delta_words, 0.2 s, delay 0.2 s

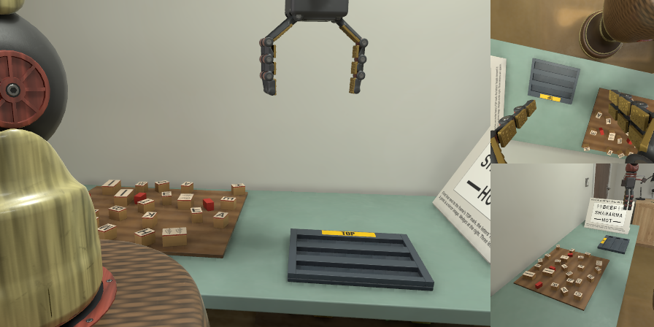R 112 65 728, 0 100 0, -99 0 -14, 132. Base. Camera 386, 0 25 97, 100 0 0

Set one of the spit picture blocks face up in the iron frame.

R left 1 up 1 near 1 B547532499
